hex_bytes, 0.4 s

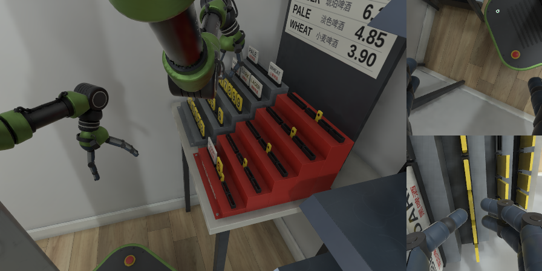R 90 363 820, -8 100 -3, -96 -8 -26, 16, tips 0 -17 145, 12 16 146, -12 16 146. L -291 577 566, 44 89 -13, -82 35 -46, 126, tips 0 75 145, 12 -74 147, -12 -74 147. Base. Camera 549, 1 62 78, 100 -1 0

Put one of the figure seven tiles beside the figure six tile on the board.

7FF7F9877800800800E02800800800800800800800800800800800800800800800000800800800800800800800800800800800800
